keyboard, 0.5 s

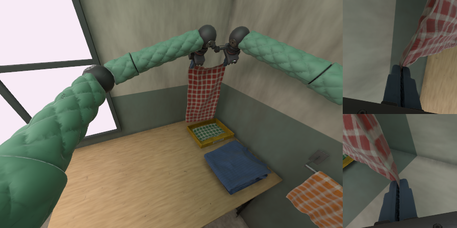R 345 198 830, 11 73 67, -17 -65 74, 2. L 124 198 779, -15 76 63, 17 65 -74, 2. Base. Head 8 35. Camera 821, 0 58 81, 100 0 0

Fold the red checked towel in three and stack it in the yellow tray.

R> d33 f38 w55 k2 q4 l1 z3 L> d36 f38 w38 k2 q4 x2
